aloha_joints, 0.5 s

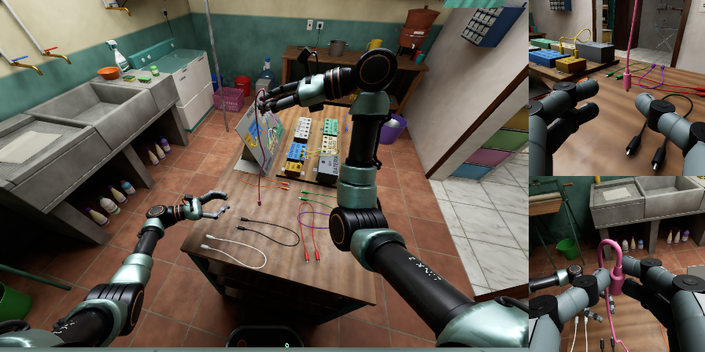R joints 49 -6 100 57 -102 63, 588 -3 510, 28 87 -40, 94 -33 -6, 6, tips 0 -13 145, 12 9 146, -12 11 147. L joints 18 15 54 106 -81 -17, 558 156 121, 31 -95 -4, -95 -31 0, 32, tips 0 25 146, 12 -24 146, -12 -24 147. Torso joints 836. Base. Head 0 48. Camera 134 1 746, 67 0 -74, 0 -100 0
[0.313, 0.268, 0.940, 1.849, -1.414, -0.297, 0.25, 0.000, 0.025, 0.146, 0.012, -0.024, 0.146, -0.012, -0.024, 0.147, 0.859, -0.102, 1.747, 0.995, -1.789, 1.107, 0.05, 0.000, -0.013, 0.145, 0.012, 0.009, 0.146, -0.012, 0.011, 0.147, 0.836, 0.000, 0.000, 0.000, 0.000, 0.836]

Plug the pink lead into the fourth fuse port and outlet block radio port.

[0.304, 0.245, 1.001, 1.768, -1.392, -0.221, 0.25, 0.000, 0.025, 0.146, 0.012, -0.024, 0.147, -0.012, -0.024, 0.147, 0.858, -0.100, 1.748, 0.997, -1.788, 1.107, 0.00, 0.000, -0.003, 0.141, 0.012, 0.003, 0.143, -0.012, 0.002, 0.144, 0.836, 0.000, 0.000, 0.000, 0.000, 0.837]
